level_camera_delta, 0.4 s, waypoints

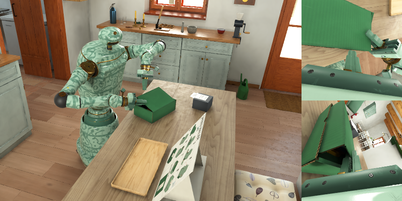R -9 785 1437, 93 20 32, 27 -94 -20, 6. L -13 731 1535, -2 92 -38, -66 -30 -69, 0. Base. Camera 893, 2 47 88, 100 -4 0

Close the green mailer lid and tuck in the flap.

R500501500501500500494 L528517487512497496500 B500500500
